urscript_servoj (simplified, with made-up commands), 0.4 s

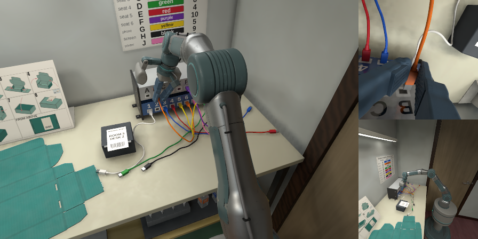R joints -2 37 72 20 67 -12, 695 103 141, 8 32 -94, -14 94 31, 12. Torso joints 35. Base. Camera -94 175 724, 73 -15 -67, -22 -97 -2
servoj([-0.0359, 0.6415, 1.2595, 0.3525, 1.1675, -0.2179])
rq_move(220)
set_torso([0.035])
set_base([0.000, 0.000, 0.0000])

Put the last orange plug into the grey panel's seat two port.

servoj([-0.0375, 0.6609, 1.2347, 0.3501, 1.1683, -0.2247])
rq_move(238)
set_base([0.000, 0.000, 0.0001])
